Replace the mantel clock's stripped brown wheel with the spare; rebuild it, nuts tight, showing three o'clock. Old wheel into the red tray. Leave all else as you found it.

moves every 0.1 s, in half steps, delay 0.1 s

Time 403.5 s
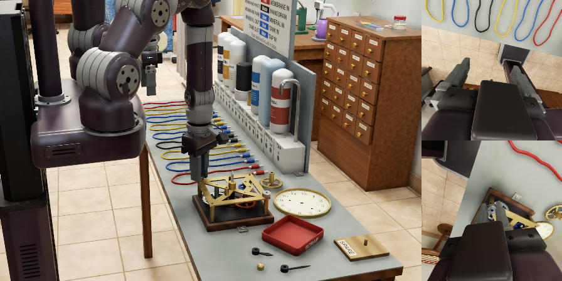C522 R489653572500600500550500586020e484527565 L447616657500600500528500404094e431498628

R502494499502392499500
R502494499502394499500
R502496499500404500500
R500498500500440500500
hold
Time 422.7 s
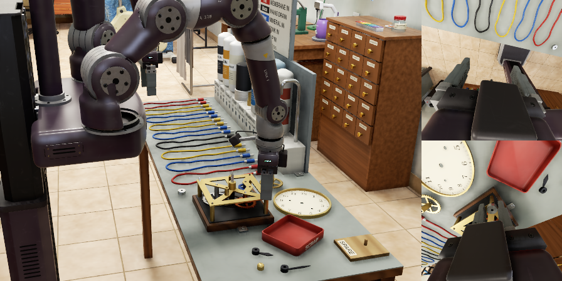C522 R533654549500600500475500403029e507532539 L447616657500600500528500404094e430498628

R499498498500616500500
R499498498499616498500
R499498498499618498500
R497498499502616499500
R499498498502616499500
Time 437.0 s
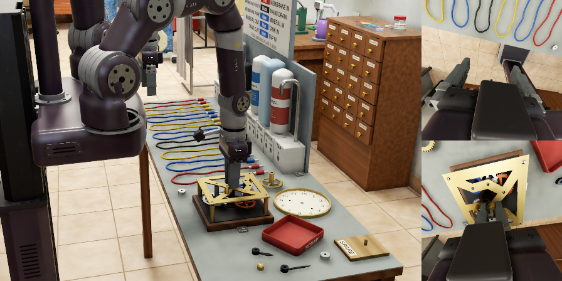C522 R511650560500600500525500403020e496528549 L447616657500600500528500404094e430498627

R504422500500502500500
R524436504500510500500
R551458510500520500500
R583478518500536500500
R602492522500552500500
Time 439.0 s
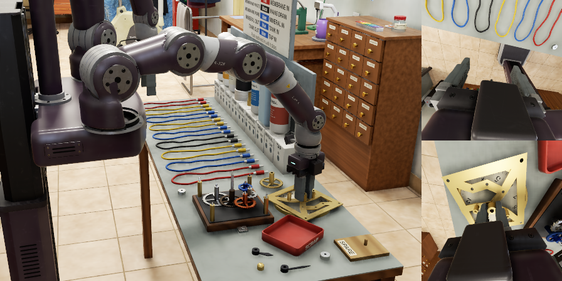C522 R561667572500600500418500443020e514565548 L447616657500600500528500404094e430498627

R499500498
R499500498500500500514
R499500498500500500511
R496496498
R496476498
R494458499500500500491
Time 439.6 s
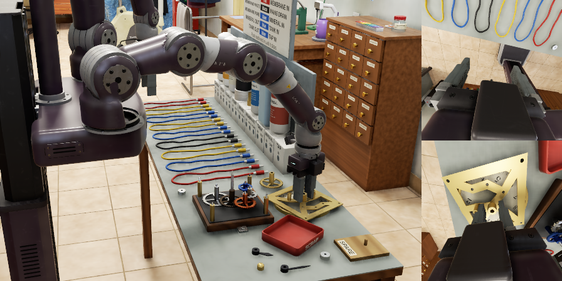C522 R561667572500600500418500443031e514565548 L447616657500600500528500404094e430498627

R482444497500494500500
R460440497500484500500
R436442496500466500500
R419442495498450501500
R409442495499438503500
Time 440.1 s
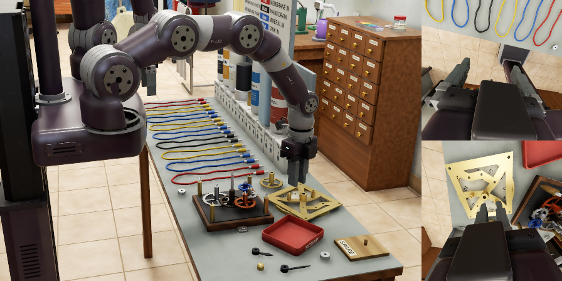C522 R554655571501600500425501434022e511547548 L447616657500600500528500404094e430498627

R409444495499432503500
R409446495499428503500
R410446496499426503500
R421452496499428503500
R438462497499432503500
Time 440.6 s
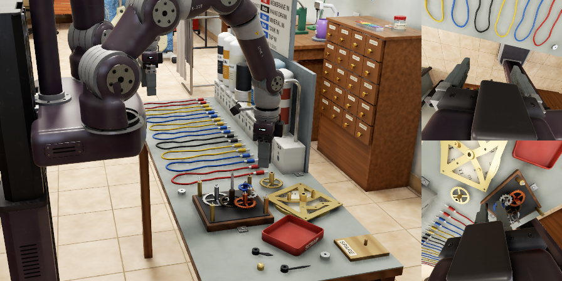C522 R531640571501600501477501403022e498525549 L447616657500600500528500404094e430498627

R457476497499440503500
R473484496498450501500
R486492497498468501500
hold
hold
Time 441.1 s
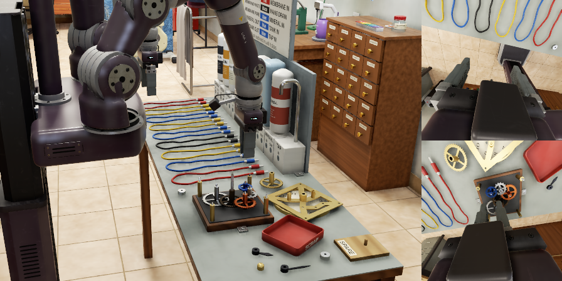C522 R521634570501600500524500403022e491518548 L447616657500600500528500404094e430498627

hold
R499516498e502518499 Le492508488
R497536499
R496550498
R499554498
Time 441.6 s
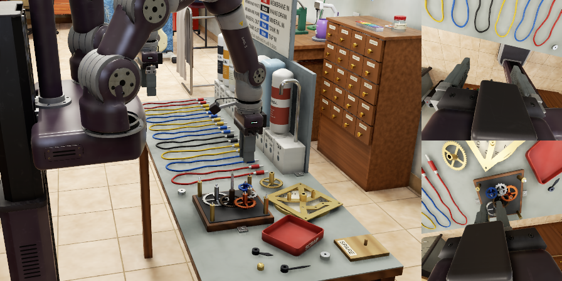C522 R521638570500600500525500403022e492522549 L447617657500600500528500404094e429500626

R499558498
R499558498
R498552497
R498544497
R499530498502500499500
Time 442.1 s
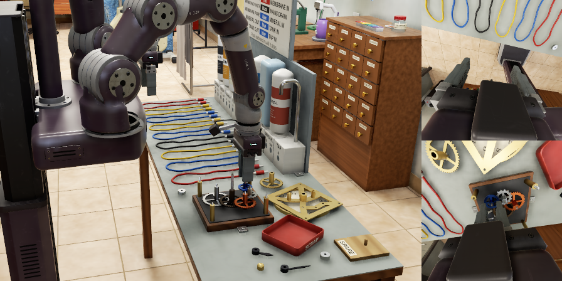C522 R521653571500600499525499403022e497533553 L447616657500600500528500404094e429499626

R497518499
hold
hold
hold
R499498498500500500478
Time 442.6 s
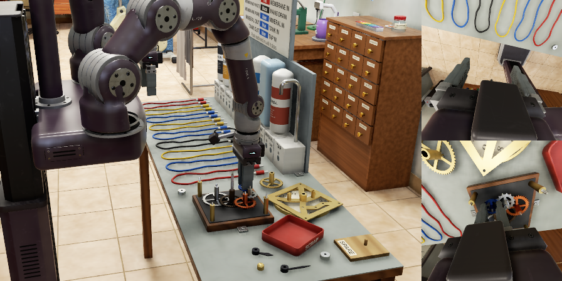C522 R521658571500600500525500403022e498537554 L447616657500600500528500404094e429499626

hold
hold
R499500498
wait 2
R499478498
R499454498
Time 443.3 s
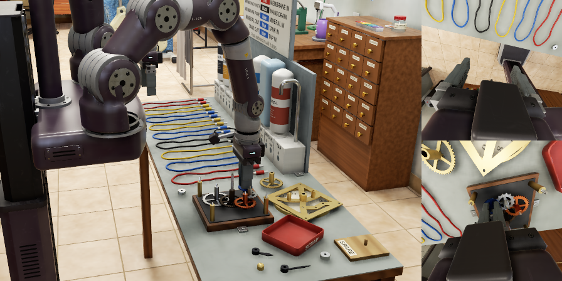C522 R521658570500600500525500403011e498537554 L447616657500600500528500404094e429499626

R499434498
R497426499
R492434505
R479452516
R454472532
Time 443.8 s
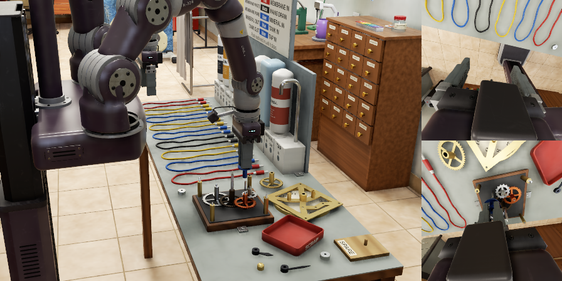C522 R520642571500600500525500403011e493525551 L447616657500600500528500404094e429499626

R432490549
R420506556
R420522556
R428544551
R438564544
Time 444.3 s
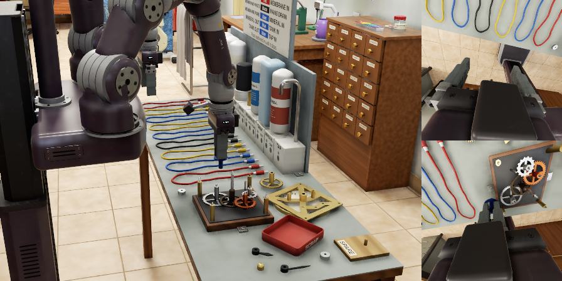C522 R502643585500600499525499403011e483523559 L447616657500600500528500404094e429499626

R451574534
R463574524
R480562513
R492548503
R496530498
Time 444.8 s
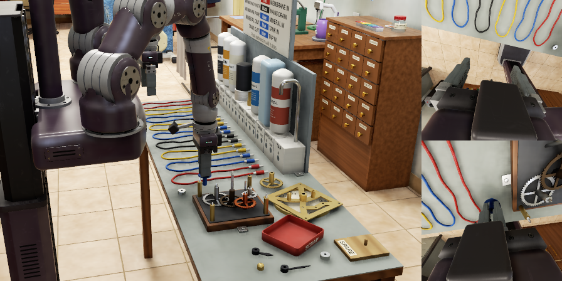C522 R493661592500600499525499403011e480537571 L447616657500600500528500404094e429499626

R498518497
R499508498
hold
hold
hold
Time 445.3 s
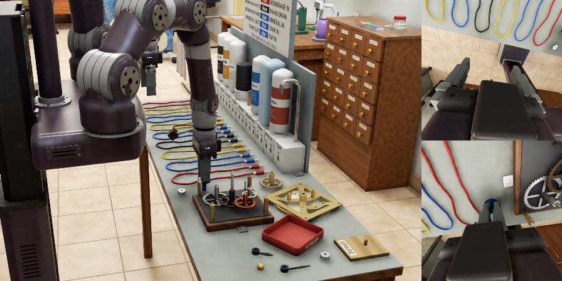C522 R492664592500600500525500403011e480541572 L447616657500600500528500404094e429499626

R499500498
R499498498500500500514
R499498498500500500511
hold
hold
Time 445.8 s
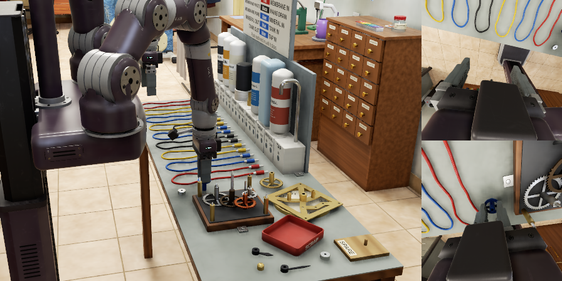C522 R492664592500600500525500403022e480541572 L447616657500600500528500404094e429499626

R501496497
R502478496
R505456492
R519440478
R539432461
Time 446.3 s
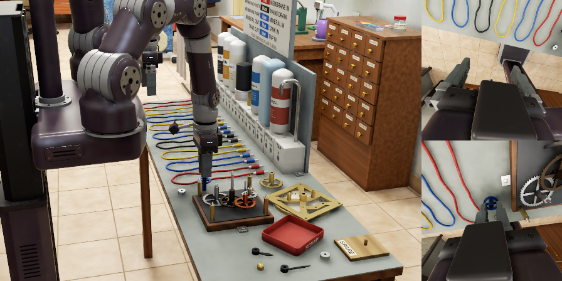C522 R493658591500600500525500403022e480537570 L447616657500600500528500404094e429499626

R555434445
R563442438500500500500
R569450434
R569456434
R563464438
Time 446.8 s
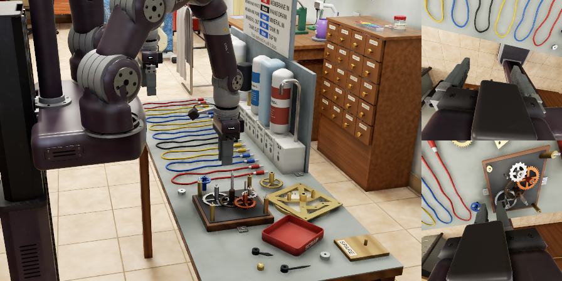C522 R509643577500600501525501403022e486524556 L447616657500600500528500404094e429499626

R554474446
R543500456
R535526466
R528558473
R522576479
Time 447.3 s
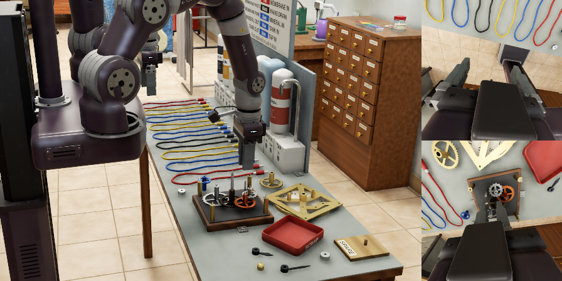C522 R521642565500600501525501403022e493523547 L447616657500600500528500404094e429499626

R512574485
R503560493
R498538497
R496522498
R497508499
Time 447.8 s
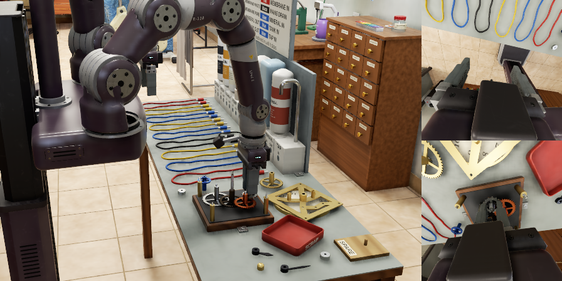C522 R523658563500600500525500403022e501536549 L447616657500600500528500404094e429499626

R499504498
hold
R499498498500500500478
hold
hold
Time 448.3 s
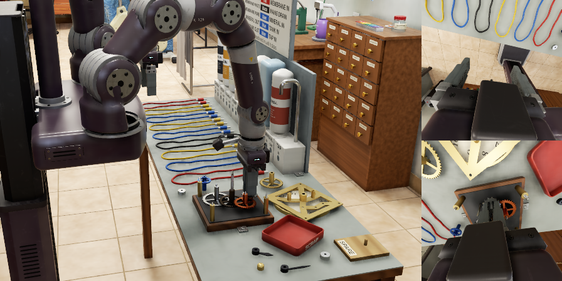C522 R523659563500600500525500403011e501537549 L447616657500600500528500404094e429499626

hold
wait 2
R499478498
R499454498
R499434498
R498426501
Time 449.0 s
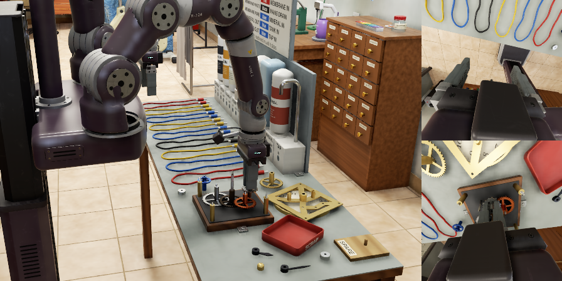C522 R523653563500600500525500403011e500533548 L447616657500600500528500404094e429499626

R498434511
R495452525
R490474554
R485488581
R481500596
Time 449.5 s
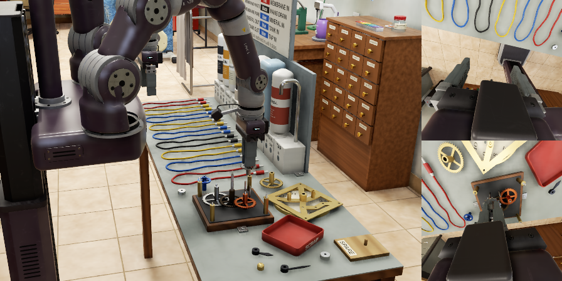C522 R522641571500600500525500403011e494524549 L447616657500600500528500404094e429499626

R481512596
R482538583
R487564565
R490580544
R494582528
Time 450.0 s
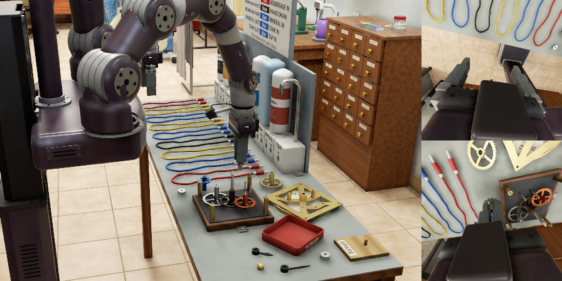C522 R518650593499600499525499403011e491534563 L447616657500600500528500404094e429499626

R494568513
R498548504
R499530498
R498518497
R499508498
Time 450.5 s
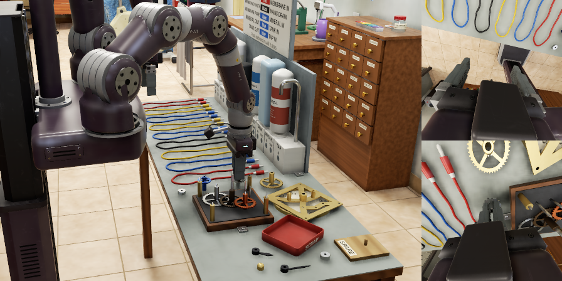C522 R517664596500600500525500403011e493548568 L447616657500600500528500404094e429499626

hold
hold
R501500497
R501498497500500500514
R498498497500500500511
R498498497
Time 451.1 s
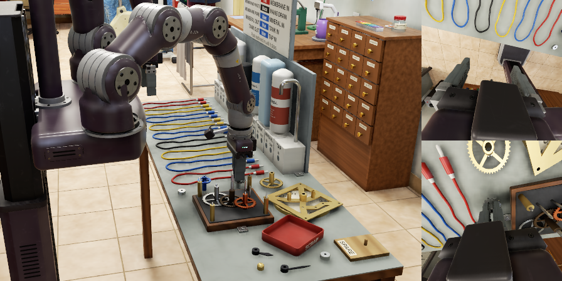C522 R518665596500600500525500403011e493549568 L447616657500600500528500404094e429499626

hold
R499494498
R498476497
R500452493
R502428473
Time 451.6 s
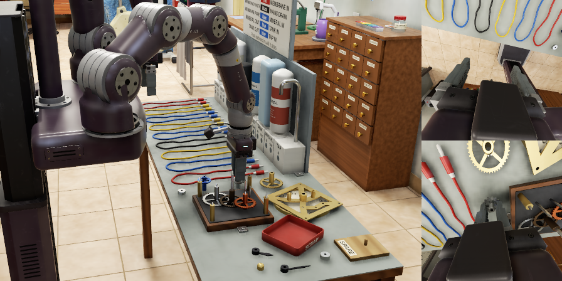C522 R517663596500600500525500403022e492547568 L447616657500600500528500404094e429499626

R501418450
R502424425500500500500
R504436410
R504448400
R505456397
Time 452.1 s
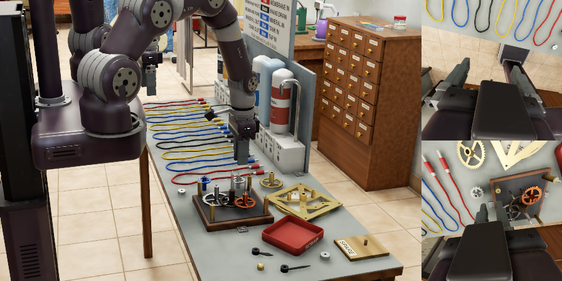C522 R518645582500600501525501403022e491528557 L447616657500600500528500404094e429499626

R504470395
R504486400
R502512422
R501536454
R498562478
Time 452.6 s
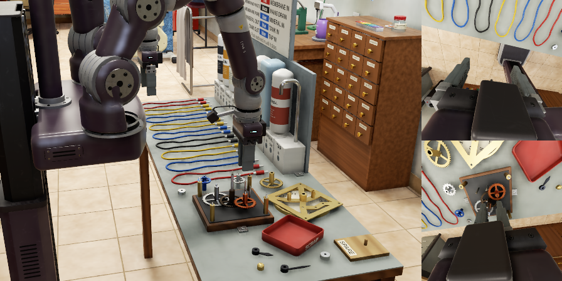C522 R520639558500600501525501403022e493520542 L447616657500600500528500404094e429499626

R497576492
R498574497
R499558498
R499540498
R499524498
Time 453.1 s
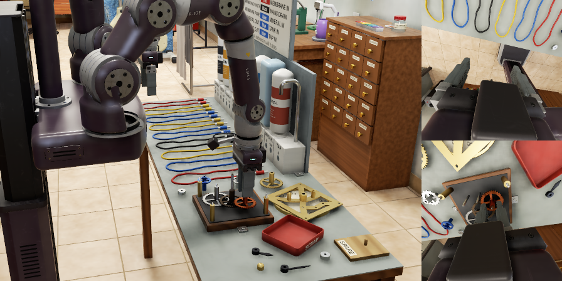C522 R520656555500600500525500403022e500533544 L447616657500600500528500404094e429499626

R499510498
hold
hold
R499498498500500500478
hold
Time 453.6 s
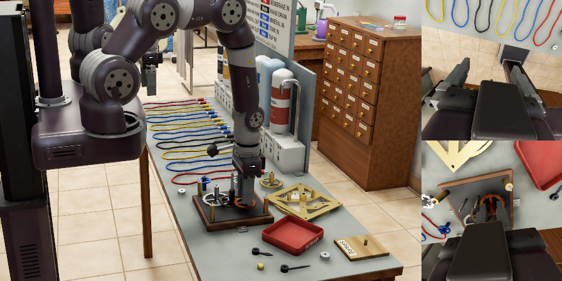C522 R520660555500600500525500403022e502536545 L447616657500600500528500404094e429499626

hold
hold
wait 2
R499474498
R500450500
R497428499
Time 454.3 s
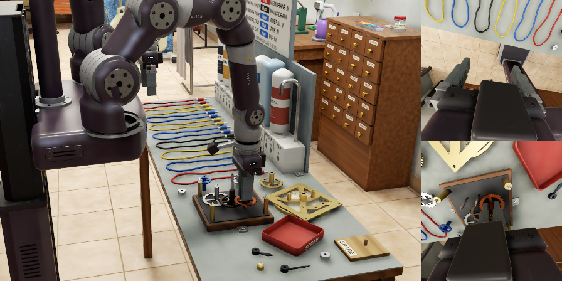C522 R520657555500600500525500403011e501535544 L447616657500600500528500404094e429499626

R499416498
R499412498
R499418498
R496436491
R490460478
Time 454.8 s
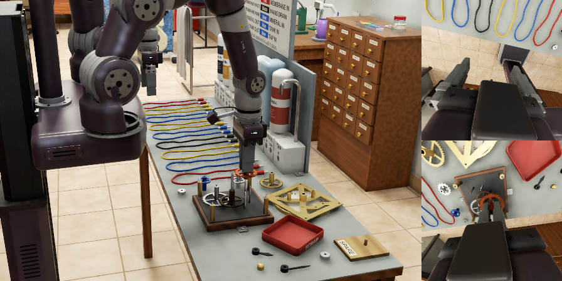C522 R520636555501600500525500403011e493518540 L447616657500600500528500404094e430499626

R480494451
R471520429
R466538415
R464546411
R466562417
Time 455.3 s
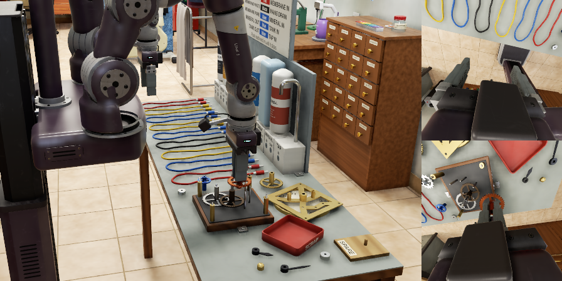C522 R514639539500600500525500403011e492515532 L447616657500600500528500404094e429499626

R471576429e550556468
R476584444e568570476 Le500498500
R483582459e559576481
R490570478e542568487
R494552490e528554499
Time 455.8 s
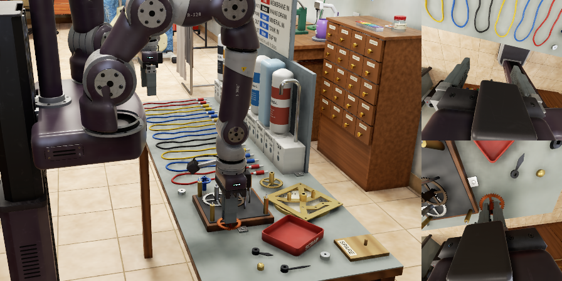C522 R508659524499600500525500403011e505531524 L447616657500600500528500404094e429499626

R497532499e516534502
R498520501e506522501 Le502498503
hold
R499502498
hold
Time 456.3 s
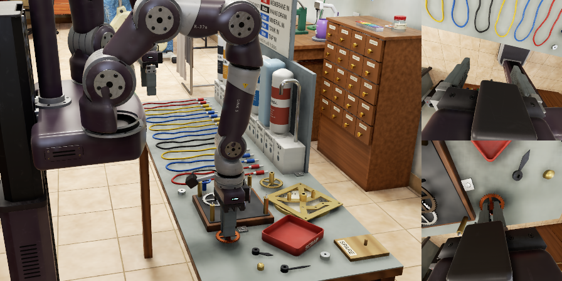C522 R508666524500600500525500403011e509539524 L447616657500600500528500404094e429499626

hold
R499500498
R499498498500500500514
R499498498500500500511
hold
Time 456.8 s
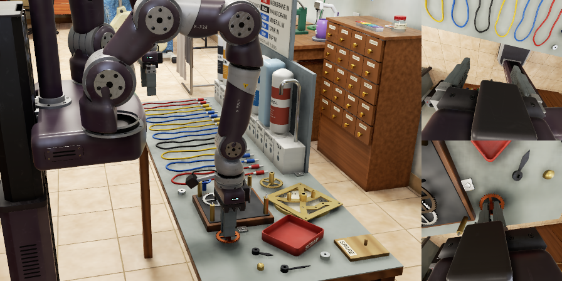C522 R508666524500600500525500403011e509539524 L447616657500600500528500404094e429499626

hold
hold
hold
R497496499
R497476499
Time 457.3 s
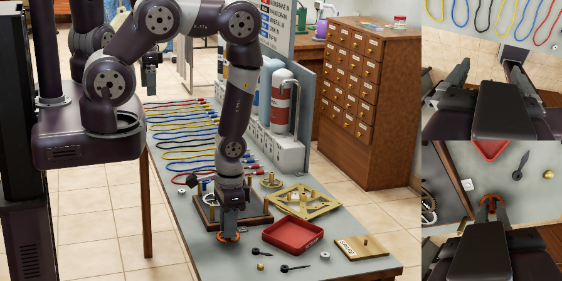C522 R508666524500600500525500403022e509539524 L447616657500600500528500404094e429499626

R499454503500500500504
R501434521
R504426543
R506426565
R507430581
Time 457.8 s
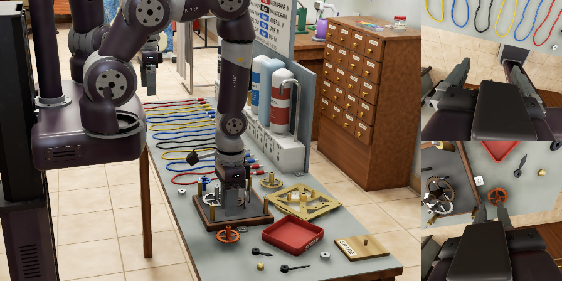C522 R508652530500600500525500403026e503527527 L447616656500600500528500404094e429499626

R510438589
R510446593
R510464596
R508484590
R503514564
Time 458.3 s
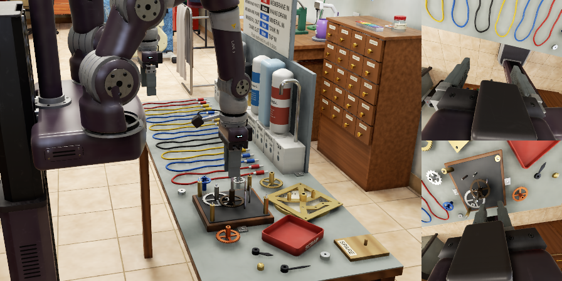C522 R511639554500600499525499403026e492516541 L447616657500600500528500404094e429499626

R501542535
R500566514
R499576503
R498572497
R498558497
